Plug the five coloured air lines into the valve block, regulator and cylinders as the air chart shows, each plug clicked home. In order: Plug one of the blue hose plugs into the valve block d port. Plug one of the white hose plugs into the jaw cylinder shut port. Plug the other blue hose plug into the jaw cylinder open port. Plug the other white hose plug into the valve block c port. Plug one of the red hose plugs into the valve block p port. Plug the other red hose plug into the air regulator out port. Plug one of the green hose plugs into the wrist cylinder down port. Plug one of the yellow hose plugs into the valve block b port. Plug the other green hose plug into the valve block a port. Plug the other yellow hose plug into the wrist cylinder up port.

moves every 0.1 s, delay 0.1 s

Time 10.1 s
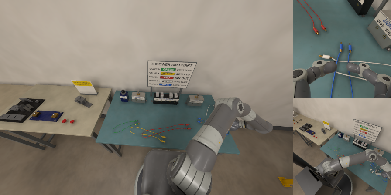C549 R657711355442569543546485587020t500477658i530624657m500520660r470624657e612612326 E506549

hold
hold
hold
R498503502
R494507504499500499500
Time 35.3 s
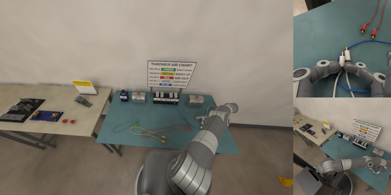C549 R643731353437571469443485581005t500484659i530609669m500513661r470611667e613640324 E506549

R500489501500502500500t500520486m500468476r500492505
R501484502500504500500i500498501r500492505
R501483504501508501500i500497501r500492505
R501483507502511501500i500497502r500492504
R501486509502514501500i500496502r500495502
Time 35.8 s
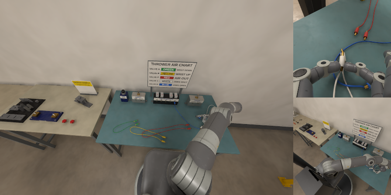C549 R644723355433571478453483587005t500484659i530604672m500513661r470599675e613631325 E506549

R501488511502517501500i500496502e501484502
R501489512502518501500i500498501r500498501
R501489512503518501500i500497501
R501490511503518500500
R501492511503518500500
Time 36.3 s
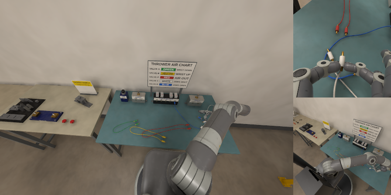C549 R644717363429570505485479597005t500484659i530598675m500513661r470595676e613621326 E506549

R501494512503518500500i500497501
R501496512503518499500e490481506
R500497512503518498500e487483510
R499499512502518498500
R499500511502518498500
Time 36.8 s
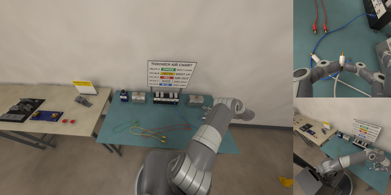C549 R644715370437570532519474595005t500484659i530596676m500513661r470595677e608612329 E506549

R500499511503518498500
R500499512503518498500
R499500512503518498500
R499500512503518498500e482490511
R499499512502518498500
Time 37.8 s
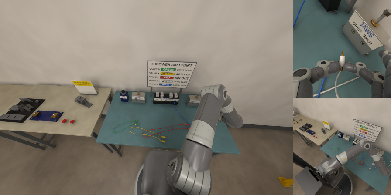C549 R645715385479568570573463557005t500484659i530596676m500513661r470595677e589599339 E506549

R498501512502518498500e475496511
R498502511502518498500e471497512
R498502511501518497500
R497502510501518497500
R497502509501518497500
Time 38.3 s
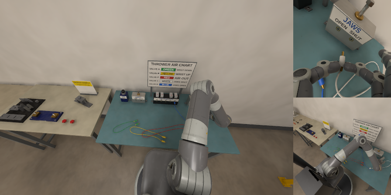C549 R645716391507566575587459528005t500484659i530596676m500513661r470595677e574597345 E506549

R497503509500518496500
R497503510500518496500
R497504511501516497500
R498505512500514498500
R499506513500510498500
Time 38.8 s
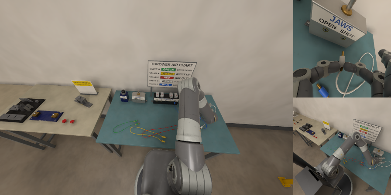C549 R645718396533564569589455499005t500484659i530596676m500513661r470595677e558598348 E506549

R499506514500507498500
R500506511
R500504508t500521485i500499501m500469477
R500502505
hold
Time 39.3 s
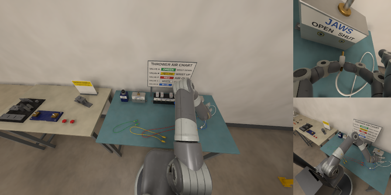C549 R645720401538564567588453494005t500484659i530595676m500513661r470595677e555601350 E506549

hold
hold
Ri500509495r500509496
Ri500518490r500518490
Ri500518489r500518489
Ri500517488r500517488
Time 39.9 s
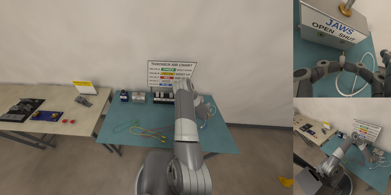C549 R645720401538564567588453494005t500484659i530607670m500513661r470607671e555601350 E506549

Ri500516487r500516488
Rr500513490
hold
Ri500503497
hold
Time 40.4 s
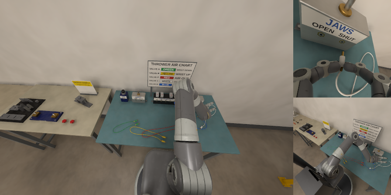C549 R645720401538564567588453494005t500484659i530625656m500513661r470625657e555601350 E506549

hold
R500500503
R500500507500499500500
R500500511499498500500
R501500514499498500500
R501500514
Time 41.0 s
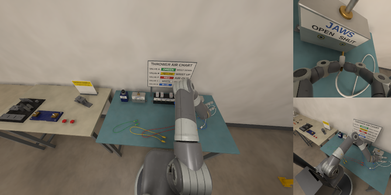C549 R645720405537564567588453496005t500484659i530626655m500513661r470624657e556601350 E506549

R500500512
R500499510
R500499509500501500500
R501499509501502500500
R501498511502502500500
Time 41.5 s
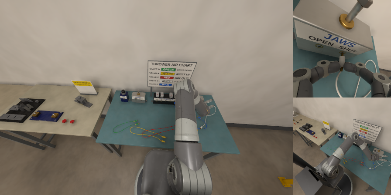C549 R645721410537565566588453496005t500484659i530626655m500513661r470624657e555602350 E506549

R501497513
R501497514501501499500
R501497515
R501498515502500500500
hold
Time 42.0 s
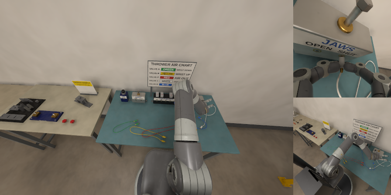C549 R646721413539564566588453494005t500484659i530626655m500513661r470624657e555603351 E506549

hold
R501498508
hold
hold
R500498505
R500498503
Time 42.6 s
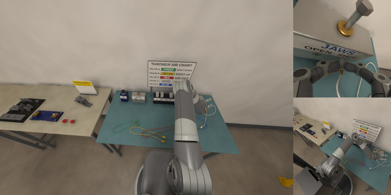C549 R646720414539564566588453493005t500484659i530626655m500513661r470624657e555603351 E506549

R500499501
R500499500
R500499499
hold
R500499498
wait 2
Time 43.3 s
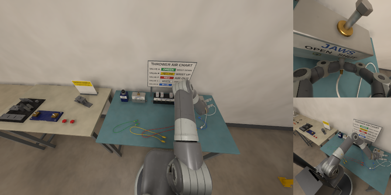C549 R645720413539563567588453493005t500484659i530626655m500513661r470624657e554603350 E506549

R500500499t500511493m500483490r500501499
R500500500t500500499m500499500r500501500
Rt500498500m500501500
Rt500497500m500503500
Rt500496500m500505500
Rt500493500m500508500
Rt500495499i500499501m500506499
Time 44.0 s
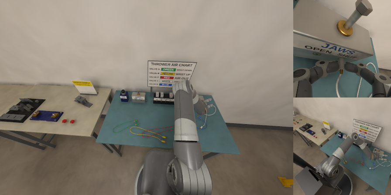C549 R646720414539563567588453493014t500480659i530626655m500517661r470625657e554603351 E506549

hold
hold
R499498498i500500501
R498495495i500500501e500492498
R496491491
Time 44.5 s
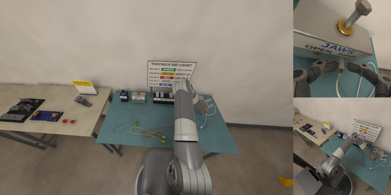C549 R645719413539563567588453493021t500477658i530626656m500521660r470625657e554602350 E506549

R495489486500499500500
R495486480500496501500
R497482474500493503500t500501500
R501480466500490504500
R505480463500487505500e534473484
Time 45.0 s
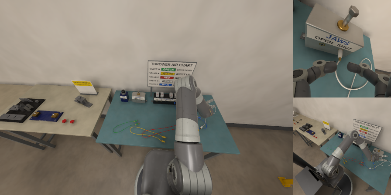C549 R643711400531564570589455501020t500477658i530625657m500521660r470625657e557591346 E506549

R507483465499485506500
R508487470499483507500
R509492476499482507500
R510496481498483507500
R510499484498483507500
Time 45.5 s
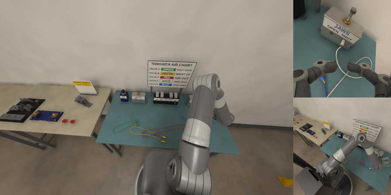C549 R647704385502567574589465529020t500478658i530625657m500521660r470625657e579584338 E506549

R510500486498482506500
R510502486498482506500
R510506484497483506500
R509514482497483506500
R509519481497483506500
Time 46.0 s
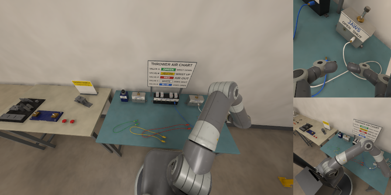C549 R651707376471569566578476558020t500478658i530625657m500521660r470625657e598592331 E506549

R508522481497485505500
R507522483498488504500
R504517488498491503500
R503511492499494502500
R501505496
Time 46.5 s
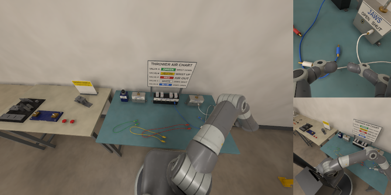C549 R654717368453569555565484575020t500478658i530625657m500521660r470625657e611605325 E506549

hold
hold
hold
R497503503
R494507506e493506508
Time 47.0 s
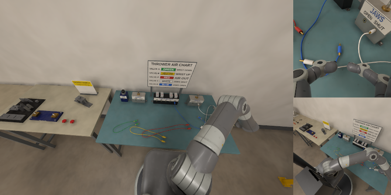C549 R653718368453569555565484575020t500478658i530625657m500521660r470625657e611606325 E506549

R488513511e491508510
R484518515499501499500
R483519515
R485518514
R488516511
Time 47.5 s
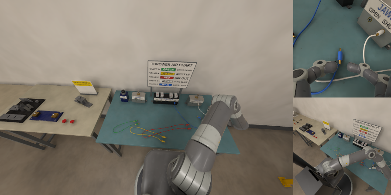C549 R646727376454570555565485575020t500478658i530625657m500521660r470625657e606611331 E506549

R492513507
R495508504
R497504502
hold
hold
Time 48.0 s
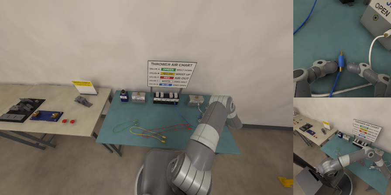C549 R643731378454570555565484574020t500478658i530625657m500521660r470625657e605613332 E506549

R500500500t500504500m500496500
Rm500495500
Rt500504500m500495500
Rt500504500m500495500
Rm500495500
Rt500504500m500495500
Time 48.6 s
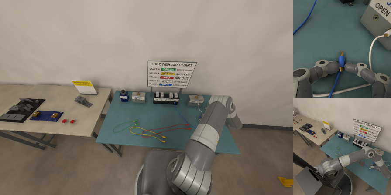C549 R643731378454570555565484574008t500483658i530625657m500514660r470625657e605613332 E506549

Rt500504500m500495500
Rt500502498i500499501m500494497r500499501
R500500500t500509493i500496503m500483488r500496503
Rt500516488i500493506m500473480r500493506
Rt500518487i500492506m500471478r500493506
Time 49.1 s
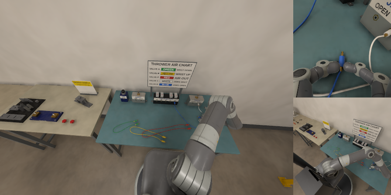C549 R643731378454570555565484574006t500483658i530621660m500513660r470621660e605613332 E506549

Rt500520487i500492506m500469478r500492506
Ri500492506r500492506
Ri500492505m500469477r500492506
Rt500521486i500492505m500468476r500492506
Ri500492505
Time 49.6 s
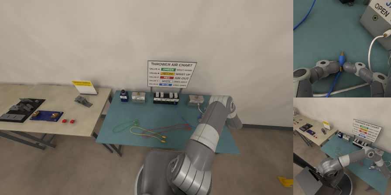C549 R643731378455570555565483574005t500484659i530608669m500512661r470616664e605613332 E506549

Ri500492505r500492506
Ri500492505
R499499500i500493504r500492506
R499495500
R499490501499501501500
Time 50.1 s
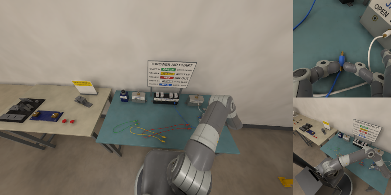C549 R643730378455570555565483574005t500484659i530598675m500512661r470612668e604612332 E506549

R498484503500503501500
R497479505501506499500t500520487i500499500m500470478e488480505
R495477508502509498500t500517490i500497501m500474483r500497501e481474507
R492478510503512497500t500513492i500496502m500479487r500497502e478472507
R491482511503515496500t500512492i500496502m500481488
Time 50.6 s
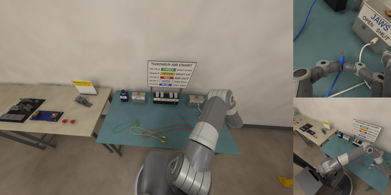C549 R641719381465569563575480563005t500484659i530595676m500512662r470605672e597600335 E506549

R490487510503517495500t500513492i500497501m500479487r500497502
R490492507503517494500t500514491i500500499m500478486r500501499
R490496505503517494500t500516489i500501499m500475483
R489499504502517494500t500518488m500473481r500502498
R489500505502517494500t500519487m500470478r500498501
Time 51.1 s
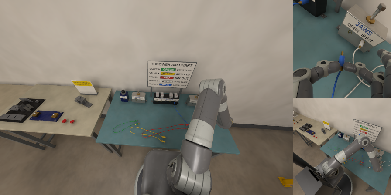C549 R636715386495568573588468535005t500484659i530593677m500512662r470606671e581589339 E506549

R489501507502518494500t500521485i500501500m500468475r500496502
R489502510502518494500r500495503
R489503514501517493500
R491505519500516493500r500497502
R492507524500515494500
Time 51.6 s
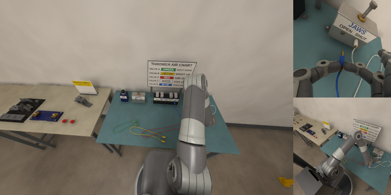C549 R632716392527565572590457504005t500484659i530594677m500512662r470600674e560589345 E506549

R493508524500512496500
R495508522500508497500r500501499
R498507516500505498500
R499505512
R500503507t500520487i500499500m500470478r500498501
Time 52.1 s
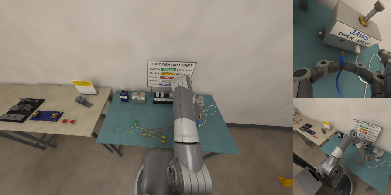C549 R630720402539563567588454492005t500484659i530594677m500512662r470601674e549594348 E506549

Rt500516489i500497501m500474482r500495502
R500500500501500499500t500513492i500495502m500479487r500493503
Rt500511493i500497501m500482489
Ri500499500r500496501
Ri500503499r500502499
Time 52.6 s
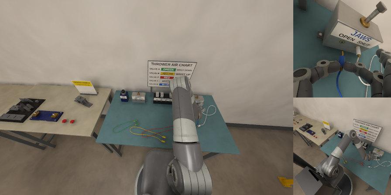C549 R630721402540562567588453492005t500484659i530590678m500512662r470593677e548595349 E506549

Ri500516492r500518490
Ri500518490
Ri500518490r500518489
Ri500517488r500517488
Ri500514490r500514489
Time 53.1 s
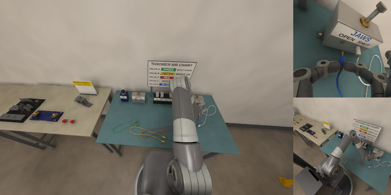C549 R630721402540562567588453492005t500484659i530612666m500512662r470616664e548595349 E506549

Ri500512491r500510491
Ri500507495
Ri500505496
hold
hold
R500499503499499500500
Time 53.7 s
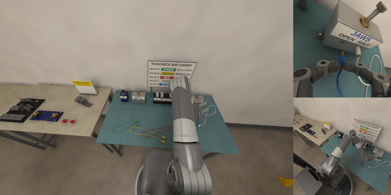C549 R630721402540562567588453492005t500484659i530625656m500512662r470626655e548595349 E506549

R501499507
R501499511499498500500
R501499513499497501500
R501499512499498501500
R501499511
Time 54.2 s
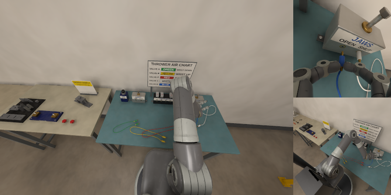C549 R630720407537564568588453496005t500484659i530625656m500512662r470626655e551595348 E506549

R500499510
R500499509
R500499507
R500499509
R500499510
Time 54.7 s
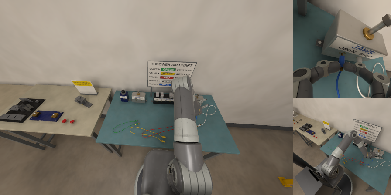C549 R630720411537564567588453496005t500484659i530625656m500513662r470626655e551595349 E506549

R500499508
hold
hold
hold
R500500504t500506497m500490495
R500500502t500500501m500499500
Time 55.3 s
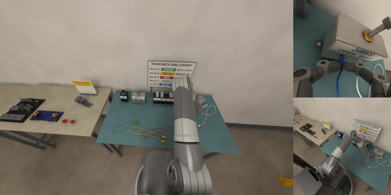C549 R630720413537564567588453496005t500484659i530625656m500513662r470626655e551595349 E506549

R501502502502499500500t500498500m500501500
R502504502504499499500t500497500m500503500e503510503
R503506500504500499500t500495499m500505500
R503506500504500500500t500493499m500509499
R502504500503500500500t500494499i500499500m500507499r500499501
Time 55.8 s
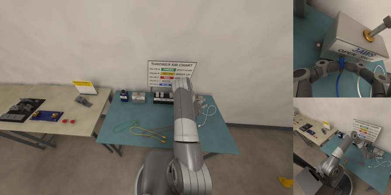C549 R631722413537561571588453494012t500480659i530625656m500516662r470626655e552599350 E506549

Rt500497499i500499501m500503499
Rt500501499
Rr500499501
Rt500506500m500495499
Rm500494499
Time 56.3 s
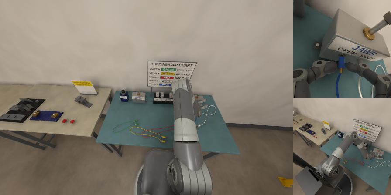C549 R632723413537559572588453494019t500478657i530625657m500520661r470625656e552600350 E506549

R499500501
Rt500498500m500495500
Rt500501499m500495498r500499501
Rt500510494i500494505m500483490r500497503
Rt500518489i500493506m500474482r500494505
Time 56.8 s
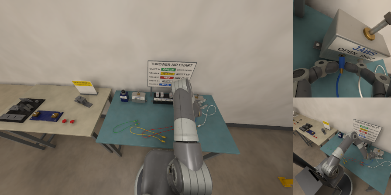C549 R632723413537559572588453494010t500480658i530624657m500514660r470624657e552600350 E506549

Rt500520487i500493506m500472479r500492506
Rt500520488i500492506m500470479r500492506
Ri500492506r500492506
Ri500492506r500492505
Ri500508493r500507495
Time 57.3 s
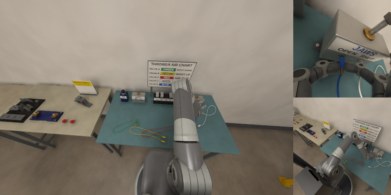C549 R632723413537559572588453493007t500483657i530613667m500514659r470613665e552600350 E506549

Ri500516487r500512491
Ri500516486m500469478r500511492
Ri500511490r500508494
Ri500502498
Ri500499501
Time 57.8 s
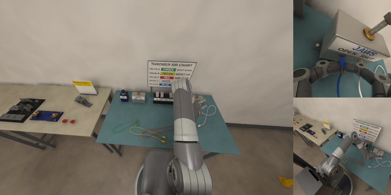C549 R632723413537559572588453493007t500484657i530629653m500514659r470624657e552600350 E506549

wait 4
R499500501
R499500503
R500499506
R500499508
R500498511
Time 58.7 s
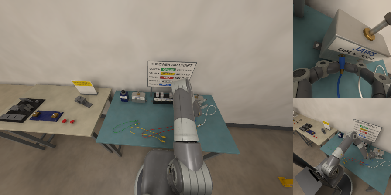C549 R632723414537560571588453494007t500484657i530627655m500514659r470626656e552600350 E506549

R500498513
R499498514
R500498514
hold
hold
hold
